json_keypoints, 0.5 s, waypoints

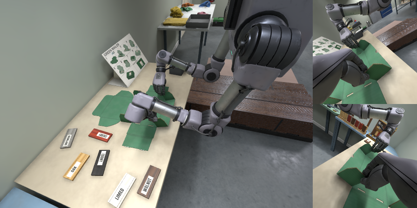R 397 -115 70, -10 12 -99, 2 99 12, 0, tips 14 40 123, 21 51 126, 5 52 125, -11 47 122, -28 49 109. L 399 118 70, -10 -12 -99, -1 99 -12, 0, tips 15 -41 123, 21 -52 125, 5 -52 125, -11 -47 122, -28 -49 110. Base. Camera 199 642 714, 23 -69 -68, -97 -25 -7
{"right": {"points": [409.9, -129.6, 188.6, 397.2, -125.0, 69.0, 397.6, -105.2, 71.4], "thumb": [14.4, 40.2, 123.0], "index": [20.8, 51.4, 125.5], "middle": [5.0, 52.3, 125.2], "ring": [-10.8, 47.3, 121.9], "little": [-28.4, 48.6, 109.5]}, "left": {"points": [411.0, 132.5, 188.6, 398.5, 127.6, 68.9, 398.7, 107.7, 71.4], "thumb": [14.6, -40.6, 123.1], "index": [20.8, -51.9, 125.3], "middle": [5.0, -52.2, 125.0], "ring": [-10.8, -47.4, 122.0], "little": [-28.4, -48.7, 109.5]}, "base": [0.0, 0.0, 0.000]}

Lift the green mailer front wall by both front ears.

{"right": {"points": [452.9, -131.7, 163.8, 428.5, -129.3, 45.9, 428.7, -109.4, 47.9], "thumb": [20.4, 72.3, 106.0], "index": [18.8, 29.2, 114.2], "middle": [5.0, 40.8, 119.3], "ring": [-10.4, 47.6, 121.9], "little": [-28.8, 48.4, 109.5]}, "left": {"points": [454.5, 129.1, 163.7, 430.3, 126.4, 45.8, 430.3, 106.5, 48.0], "thumb": [19.9, -73.3, 104.2], "index": [18.8, -31.6, 114.7], "middle": [5.0, -39.5, 118.4], "ring": [-11.1, -47.3, 122.0], "little": [-28.3, -48.9, 109.5]}, "base": [0.2, -0.1, 0.000]}
